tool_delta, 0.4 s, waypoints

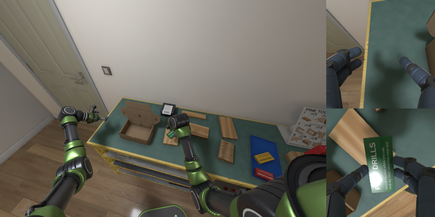R 74 696 460, 14 98 11, 64 -1 -76, 40, tips 0 -29 145, 12 28 146, -12 29 146. L -464 670 587, 7 69 72, 93 22 -29, 65, tips 0 42 145, 12 -41 146, -12 -41 147. Base. Camera 840, 0 71 70, 100 0 0

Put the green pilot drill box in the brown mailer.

R383375494506499468485t500510497i500491498m500492498 L500500500500500500501t500500500i500499500m500500500 B500500500
